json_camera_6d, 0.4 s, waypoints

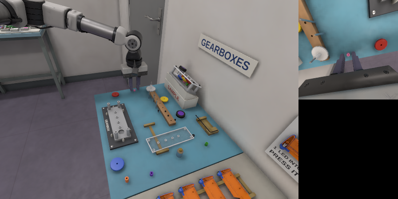R -72 -58 739, -5 77 63, -94 19 -30, 22. Base. Camera 444, 5 -78 -63
{"arm": {"position": [-0.072, -0.058, 0.739], "rotation": [0.348, 0.606, -0.715, -0.936, 0.185, -0.299], "gripper": 0.022}, "base": [0.000, 0.000, 0.000]}

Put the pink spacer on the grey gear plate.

{"arm": {"position": [-0.073, -0.053, 0.743], "rotation": [0.356, 0.604, -0.713, -0.933, 0.191, -0.305], "gripper": 0.022}, "base": [0.000, 0.000, 0.000]}
